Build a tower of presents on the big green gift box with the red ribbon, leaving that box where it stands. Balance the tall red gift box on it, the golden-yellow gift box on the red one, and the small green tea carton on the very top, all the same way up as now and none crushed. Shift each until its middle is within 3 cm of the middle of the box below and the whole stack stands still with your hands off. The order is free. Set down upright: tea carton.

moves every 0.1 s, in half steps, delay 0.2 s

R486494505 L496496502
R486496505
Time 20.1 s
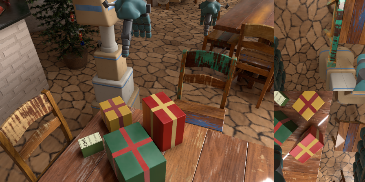C538 R490599463499600501531500595156t500404681i543593684m514593684r486593684l457593684e408520470 L614652615499600500468500405156t500597680i543407683m514407683r486407683l457407683e540602650

R488498510502498498500e500504498 L498498504
R493502518508496496500e498516492
R499508526514494491500e498514496
R503514534518492489500e498514494
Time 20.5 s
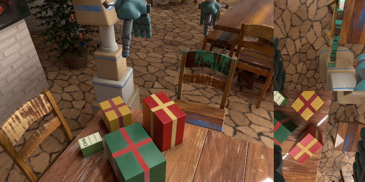C538 R491600464501600503529497596156t500404681i543593684m514593684r486593684l457593684e408521470 L614652615499600500468500405156t500597680i543407683m514407683r486407683l457407683e540602650

R508516544521488485500e498522494
R512516552527488483500e492530490
R520514557531488477500e492540488
R526510563533488473500e489548486
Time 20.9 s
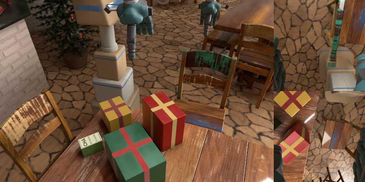C538 R496605473509598520521478595156t500404681i543593684m514593684r486593684l457593684e407525469 L614652615499600500468500405156t500597680i543407683m514407683r486407683l457407683e540602650

R531506565537488467500e487556486
R537500565538490460500e487566486
R542490560538496456500
R548482552538500452500
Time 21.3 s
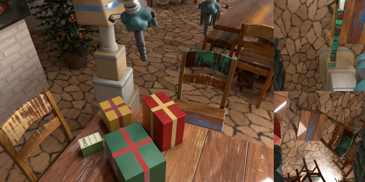C538 R505607486528584546504451587156t500404681i543593684m514593684r486593684l457593684e405533466 L614652615499600500468500405156t500597680i543407683m514407683r486407683l457407683e540602650

R552474538538506448500
R553470522536514447500
R552468502532524447500
R549470478530532447500
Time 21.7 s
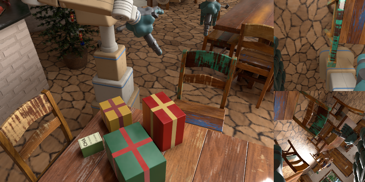C538 R519602495556553563485431571156t500404681i543593684m514593684r486593684l457593684e401547465 L614652615499600500468500405156t500597680i543407683m514407683r486407683l457407683e540602650

R546478454524540451500
R543486432512548457500
R543486418495550468500
R539484416479548479500
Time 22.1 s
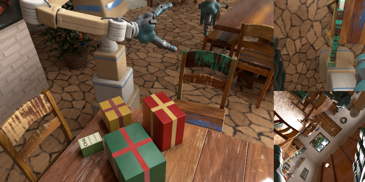C538 R531598485585518549479426564156t500404681i543593684m514593684r486593684l457593684e395564468 L614652615499600500468500405156t500597680i543407683m514407683r486407683l457407683e540602650

R535482419469546487500
R525486417466546493500 L498496504
R513492417464546501500
R497500418464544509500
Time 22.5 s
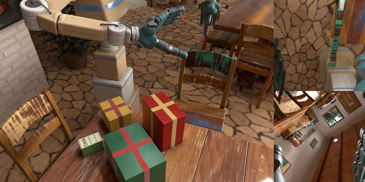C538 R541596465598515514497442582156t500404681i543593684m514593684r486593684l457593684e395567468 L614652615499600500468500405156t500597680i543407683m514407683r486407683l457407683e540602650

R485506421465542515500
R471514423467540521500
R459524432467536527500
R450530440469534535500
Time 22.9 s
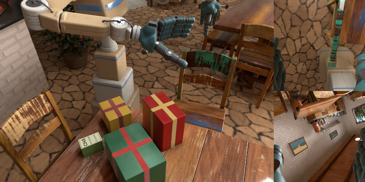C538 R540600446595525479529466590156t500404681i543593684m514593684r486593684l457593684e396566467 L614652615499600500468500405156t500597680i543407683m514407683r486407683l457407683e540602650

R442534448472530541500
R434536457476526545500
R427538465478522549500
R421536473482520553500
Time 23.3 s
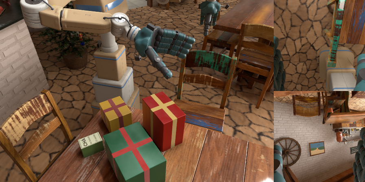C538 R529609433577542452553498585156t500404681i543593684m514593684r486593684l457593684e396564467 L614652615499600500468500405156t500597680i543407683m514407683r486407683l457407683e540602650

R421534479488518551500
R425532479496522544500
R437532476509530532500
R455534480521536517500
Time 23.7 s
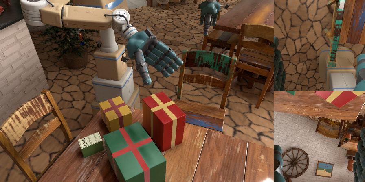C538 R513619427550561438560527575156t500404681i543593684m514593684r486593684l457593684e397564467 L614652615499600500468500405156t500597680i543407683m514407683r486407683l457407683e540602650

R472538489526538509500
R490540502530536503500
R505540514530532499500
R513538524530526499500
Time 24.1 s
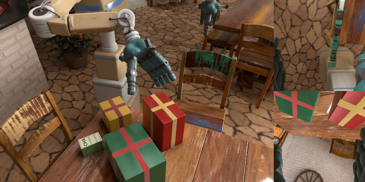C538 R506628424528576441576520562156t500404681i543593684m514593684r486593684l457593684e404579468 L614652615499600500468500405156t500597680i543407683m514407683r486407683l457407683e540602650

R515534531528522499500
R517530537526518501500
R520528539524514501500
R520522539522512501500
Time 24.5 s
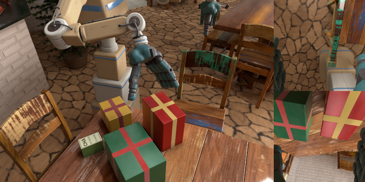C538 R510637430519587455586508551156t500404681i543593684m514593684r486593684l457593684e415592470 L614652615499600500468500405156t500597680i543407683m514407683r486407683l457407683e540602650

R517518537518510501500
R515514533516506501500
R513510530514504501500
R511506524510504502500
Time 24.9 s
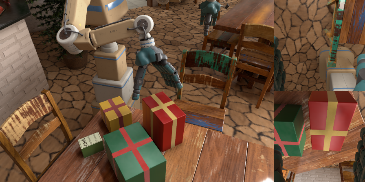C538 R515643437515593467589502546156t500404681i543593684m514593684r486593684l457593684e424599473 L614652615499600500468500405156t500597680i543407683m514407683r486407683l457407683e540602650

R507502518506502502500
R502498512
R498496506502500500500
hold
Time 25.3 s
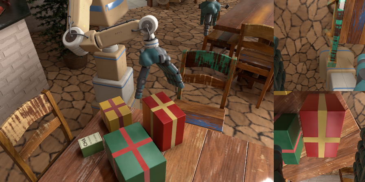C538 R517644441514595472590500544156t500404681i543593684m514593684r486593684l457593684e428601474 L614652615499600500468500405156t500597680i543407683m514407683r486407683l457407683e540602650

hold
hold
hold
hold
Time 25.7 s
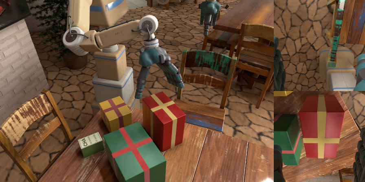C538 R517644441514595473590500544156t500404681i543593684m514593684r486593684l457593684e428601474 L614652615499600500468500405156t500597680i543407683m514407683r486407683l457407683e540602650

R496492504
R496490504
R496492504
hold
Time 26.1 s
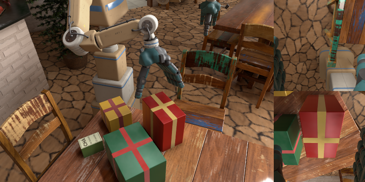C538 R516644441514595473590500544156t500404681i543593684m514593684r486593684l457593684e427601474 L614652615499600500468500405156t500597680i543407683m514407683r486407683l457407683e540602650

hold
R502512498t500502500i500497500m500497500r500497500l500497500
R506530494t500505500i500495500m500495500r500495500l500495500
R512550488
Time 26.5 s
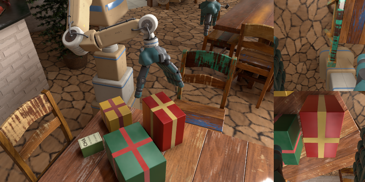C538 R517645441514595473590500544156t500404681i543592684m514592684r486592684l457592684e428601475 L614652615499600500468500405156t500597680i543407683m514407683r486407683l457407683e540602650

R515564483t500506500i500494500m500494500r500494500l500494500
R517574481t500510500i500490500m500490500r500490500l500490500
R515574483t500503500i500501500m500501500r500501500l500501500
R509562486t500503501i500499500m500499500r500499500l500499500
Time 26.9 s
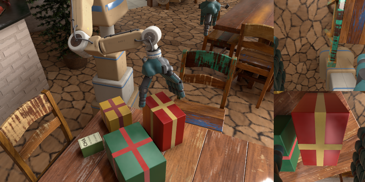C538 R520659437513595473590500544147t500412681i543584684m514584684r486584684l457584684e433609480 L614652615499600500468500405156t500597680i543407683m514407683r486407683l457407683e540602650

R506546488t500501499i500497499m500497499r500497499l500497499
R502532492t500503499i500496500m500496500r500496500l500496500
R502522496t500502499i500496500m500496500r500496500l500496500
R500510498t500503499i500497500m500497500r500497500l500497500
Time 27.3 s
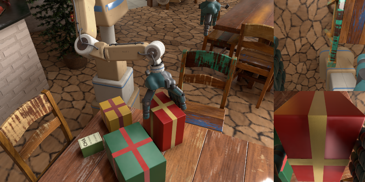C538 R522671434513595473590500544140t500415681i543581684m514581684r486581684l457581684e436613484 L614652615499600500468500405156t500597680i543407683m514407683r486407683l457407683e540602650

Rt500500499i500499500m500499500r500499500l500499500
Rt500504501i500498500m500498500r500498500l500498500
Rt500501500i500501500m500501500r500501500l500501500
R498494502498500500500t500504501i500499500m500499500r500499500l500499500
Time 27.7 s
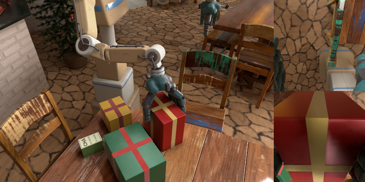C538 R523673433514595473590500544136t500417680i543579684m514579684r486579684l457579684e437614485 L614652615499600500468500405156t500597680i543407683m514407683r486407683l457407683e540602650

Rt500504500i500496500m500496500r500496500l500496500
R498494504t500509500i500490500m500490500r500490500l500490500
Rt500510500i500489500m500489500r500489500l500489500
R498494502t500510500i500489500m500489500r500489500l500489500
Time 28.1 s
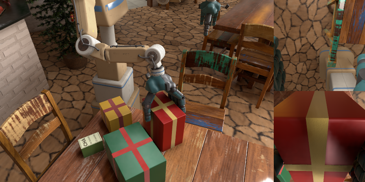C538 R523673433513595472590500544127t500422681i543575684m514575684r486575684l457575684e437614485 L614652615499600500468500405156t500597680i543407683m514407683r486407683l457407683e540602650

Rt500510500i500489500m500489500r500489500l500489500
Rt500506500i500489500m500489500r500489500l500489500
Rt500500499i500501500m500501500r500501500l500501500
Rt500504501i500502500m500502500r500502500l500502500
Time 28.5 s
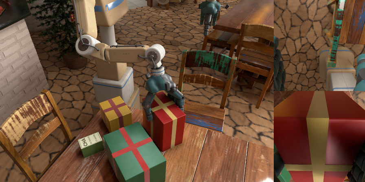C538 R523673433513595472590500544110t500428681i543564684m514564684r486564684l457564684e437614485 L614652615499600500468500405156t500597680i543407683m514407683r486407683l457407683e540602650

Rt500509501i500501500m500501500r500501500l500501500
Ri500498500
Rt500509501i500496500m500496500r500496500l500496500
R498492502i500495500m500495500r500495500l500495500
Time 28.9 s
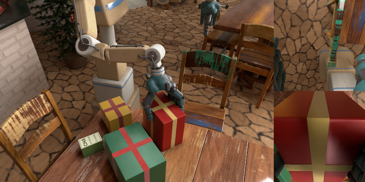C538 R523672433513595472590500544111t500430681i543567684m514567684r486567684l457567684e437614485 L614652615499600500468500405156t500597680i543407683m514407683r486407683l457407683e540602650

R498482504i500494500
R498466504i500495500
R496446502
R496428500
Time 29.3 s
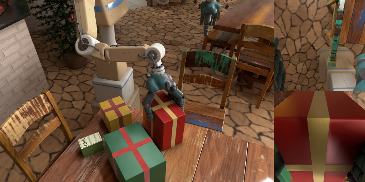C538 R523670434513595472590500544110t500430681i543566683m514566683r486566683l457566683e436613484 L614652615499600500468500405156t500597680i543407683m514407683r486407683l457407683e540602650

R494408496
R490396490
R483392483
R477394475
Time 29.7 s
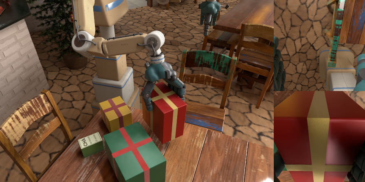C538 R522652432514595472590500545110t500430681i543565683m514565683r486565683l457565683e434604477 L614652615499600500468500405156t500597680i543407683m514407683r486407683l457407683e540602650

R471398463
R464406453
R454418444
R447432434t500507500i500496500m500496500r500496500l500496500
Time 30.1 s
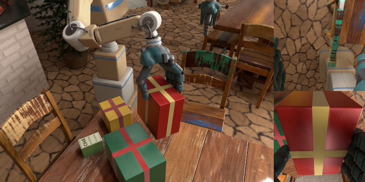C538 R516631424514595472589501545104t500433681i543563683m514563683r486563683l457563683e429588468 L614652615499600500468500405156t500597680i543407683m514407683r486407683l457407683e540602650

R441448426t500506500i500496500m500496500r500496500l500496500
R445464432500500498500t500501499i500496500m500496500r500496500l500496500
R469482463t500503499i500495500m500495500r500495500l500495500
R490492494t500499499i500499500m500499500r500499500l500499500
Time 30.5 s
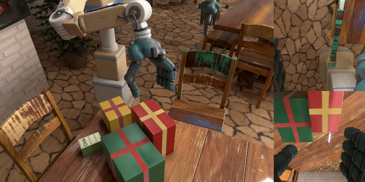C538 R505621409514595473589500545094t500439681i543559684m514559684r486559684l457559684e421573463 L614652615499600500468500405156t500597680i543407683m514407683r486407683l457407683e540602650

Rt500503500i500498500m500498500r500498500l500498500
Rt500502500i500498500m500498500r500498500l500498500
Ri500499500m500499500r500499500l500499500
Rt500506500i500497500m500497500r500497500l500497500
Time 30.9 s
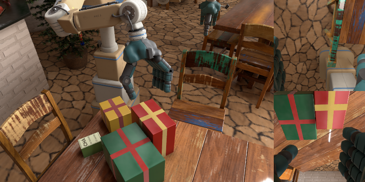C538 R504620408514595472589500545090t500440681i543557684m514557684r486557684l457557684e421572463 L614652615499600500468500405156t500597680i543407683m514407683r486407683l457407683e540602650

R494500512t500494500i500506500m500506500r500506500l500506500
R495510526496498502500t500487500i500512500m500512500r500512500l500512500
R495518538494498502500t500481500i500518500m500518500r500518500l500518500
R494522544492498502500t500479500i500517500m500517500r500517500l500517500
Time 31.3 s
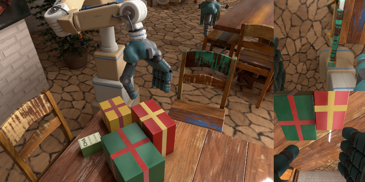C538 R504622410514595471589501545096t500439681i543560684m514560684r486560684l457560684e419573463 L614652615499600500468500405156t500597680i543407683m514407683r486407683l457407683e540602650

R494524544492498504500t500483500i500513500m500513500r500513500l500513500
R494526542492498504500t500485500i500512500m500512500r500512500l500512500
R494528540490498504500t500491499
R496528540490498506500
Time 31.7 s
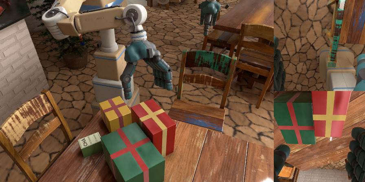C538 R503628419511593466588506546134t500418681i543578684m514578684r486578684l457578684e416577465 L614652615499600500468500405156t500597680i543407683m514407683r486407683l457407683e540602650

R496530540490498506500
R496532540490498504500
R495534536492498504500t500499500
R497538532492498504500
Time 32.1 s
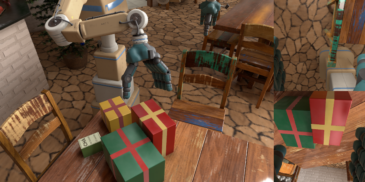C538 R503635427509591459587513547144t500414680i543583684m514583684r486583684l457583684e416587468 L614652615499600500468500405156t500597680i543407683m514407683r486407683l457407683e540602650

R501540524492498504500
R503538514494498504500
R502526506496498502500
R500510502
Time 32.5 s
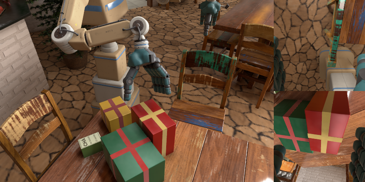C538 R503644431506589454586518547145t500413680i543584684m514584684r486584684l457584684e418600474 L614652615499600500468500405156t500597680i543407683m514407683r486407683l457407683e540602650

hold
hold
hold
R504514494
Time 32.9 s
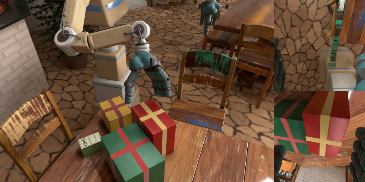C538 R504646431506588453586519547145t500413680i543584684m514584684r486584684l457584684e418601475 L614652615499600500468500405156t500597680i543407683m514407683r486407683l457407683e540602650

R509536484t500503500i500498500m500498500r500498500l500498500
R515560473t500505500i500496500m500496500r500496500l500496500
R519574467500500500500i500496500m500496500r500496500l500496500
R517574469t500502500i500500499m500500499r500500499l500500499
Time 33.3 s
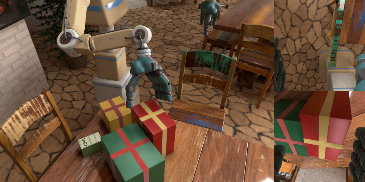C538 R506654428506588454586519547141t500415681i543582684m514582684r486582684l457582684e421606478 L614652615499600500468500405156t500597680i543407683m514407683r486407683l457407683e540602650

R515562473t500503501i500499500m500499500r500499500l500499500
R509544482t500502500i500498500m500498500r500498500l500498500
R506528490i500499500m500499500r500499500l500499500
R500510498t500505501i500498501m500498501r500498501l500498501
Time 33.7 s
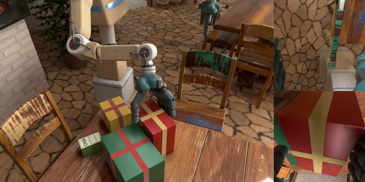C538 R510669421505589454586519547136t500418681i543580684m514580684r486580684l457580684e428613483 L614652615499600500468500405156t500597680i543407683m514407683r486407683l457407683e540602650

R498500500t500500499i500499500m500499500r500499500l500499500
Rt500503500i500498500m500498500r500498500l500498500
R498496502t500499500i500501500m500501500r500501500l500501500
Rt500501500i500499500m500499500r500499500l500499500
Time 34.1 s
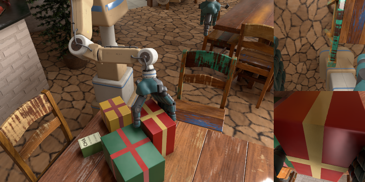C538 R510671420506588454586519547131t500421681i543578684m514578684r486578684l457578684e429613484 L614652615499600500468500405156t500597680i543407683m514407683r486407683l457407683e540602650

R498494504t500507500i500493500m500493500r500493500l500493500
Rt500511500i500489500m500489500r500489500l500489500
R498494502t500498500i500489500m500489500r500489500l500489500
Ri500502500m500489500r500489500l500489500
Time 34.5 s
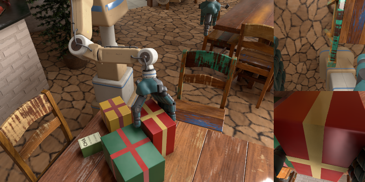C538 R510670420506588454586519547122t500425681i543573684m514573684r486573684l457573684e429613484 L614652615499600500468500405156t500597680i543407683m514407683r486407683l457407683e540602650

Rm500488500r500488500l500488500
Rm500488500r500488500l500488500
Rm500489500r500489500l500489500
Rm500489500r500489500l500489500
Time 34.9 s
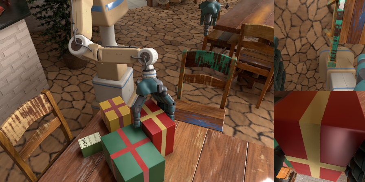C538 R510670420506588454586519547122t500418680i543566684m514566684r486566684l457566684e429613484 L614652615499600500468500405156t500597680i543407683m514407683r486407683l457407683e540602650

Rt500505501i500501500m500501500r500501500l500501500
R498492502t500509502i500501500m500499500r500499500l500499500
R498480502t500512502i500499500
R498466502t500510502m500497500r500497500l500497500
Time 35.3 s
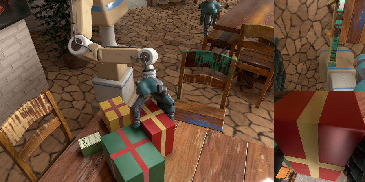C538 R510670420506588454586519547121t500418680i543565684m514565684r486565684l457565684e429613483 L614652615499600500468500405156t500597680i543407683m514407683r486407683l457407683e540602650

R504446498i500496500
R512432490i500494500m500495500r500496500l500496500
R527418473
R540414456t500505500i500494500m500495500r500496500l500496500
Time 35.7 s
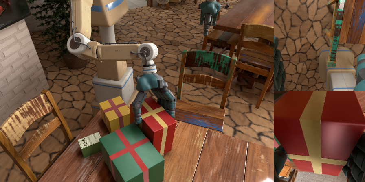C538 R511661419506588453586519548115t500424681i543565684m514565684r486565684l457565684e429609480 L614652615499600500468500405156t500597680i543407683m514407683r486407683l457407683e540602650

R548416446
R548422444t500506500
R546422440i500494500m500495500r500496500l500496500
R544422438
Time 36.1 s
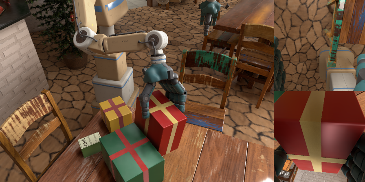C538 R521644407506589454586519548113t500425681i543563684m514563684r486563684l457563684e443599474 L614652615499600500468500405156t500597680i543407683m514407683r486407683l457407683e540602650

R540422438498500498500
R534420437
R521418435
R510416438498500498500
